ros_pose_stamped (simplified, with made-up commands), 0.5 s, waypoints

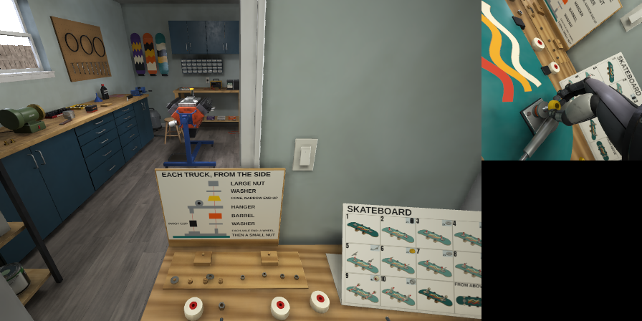R 349 -333 134, 2 -2 -100, 96 27 1, 15, tips 13 25 105, 20 52 105, 5 53 106, -8 36 47. Base. Head 0 25. Camera 141 -3 674, 90 0 -43, 0 -100 0
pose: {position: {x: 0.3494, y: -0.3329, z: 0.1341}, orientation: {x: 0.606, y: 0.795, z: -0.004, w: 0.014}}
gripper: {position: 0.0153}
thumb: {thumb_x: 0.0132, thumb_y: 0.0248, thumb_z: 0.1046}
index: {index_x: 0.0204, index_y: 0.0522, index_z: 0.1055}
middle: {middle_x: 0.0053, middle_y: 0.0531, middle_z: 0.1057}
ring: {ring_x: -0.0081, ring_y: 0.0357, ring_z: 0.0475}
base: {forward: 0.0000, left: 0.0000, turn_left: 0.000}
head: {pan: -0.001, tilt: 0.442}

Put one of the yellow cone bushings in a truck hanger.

pose: {position: {x: 0.3488, y: -0.3329, z: 0.1300}, orientation: {x: 0.606, y: 0.795, z: 0.000, w: 0.017}}
gripper: {position: 0.0001}
thumb: {thumb_x: 0.0139, thumb_y: 0.0331, thumb_z: 0.1026}
index: {index_x: 0.0197, index_y: 0.0481, index_z: 0.1044}
middle: {middle_x: 0.0052, middle_y: 0.0489, middle_z: 0.1044}
ring: {ring_x: -0.0081, ring_y: 0.0358, ring_z: 0.0474}
base: {forward: 0.0000, left: 0.0002, turn_left: 0.000}
